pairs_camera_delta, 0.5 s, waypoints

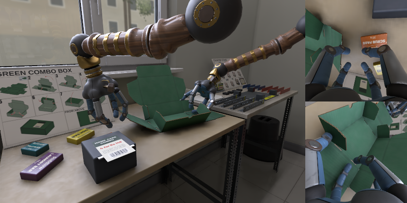R 206 29 884, -63 74 -22, -54 -22 81, 173, tips 0 -104 179, 1 0 173, -1 89 180, -34 -1 177. L -160 68 661, 26 89 37, -10 40 -91, 56, tips 0 38 179, 38 0 179, 0 -38 179, -38 0 179. Base. Camera 1067, -1 -97 -26

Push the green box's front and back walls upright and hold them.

R: position x=-1 y=+3 z=-2 rotation rx=-0.3 ry=-0.1 rz=+0.7 grip=+22 thumb thumb_x=+0 thumb_y=-22 thumb_z=-8 index index_x=+0 index_y=+0 index_z=+0 middle middle_x=+3 middle_y=+6 middle_z=+2 ring ring_x=-15 ring_y=+3 ring_z=+4 | L: position x=-1 y=+0 z=+0 grip=+1 thumb thumb_x=+0 thumb_y=+0 thumb_z=+0 index index_x=+0 index_y=+0 index_z=+0 middle middle_x=+0 middle_y=+0 middle_z=+0 ring ring_x=-1 ring_y=+0 ring_z=+0 | base forward=+0 left=+0 turn_left=+0.0
